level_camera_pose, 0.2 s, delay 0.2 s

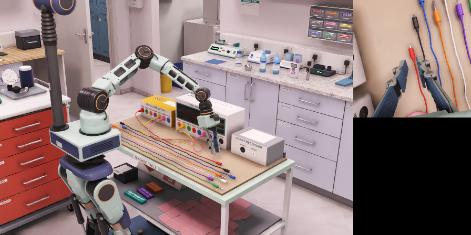R 187 948 1987, 22 95 -23, -72 0 -69, 23. Base. Camera 1036, 0 36 93, 100 0 0
R547737747522595477428500431023 B500500500

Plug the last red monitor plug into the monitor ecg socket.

R550745742523595477428500430023
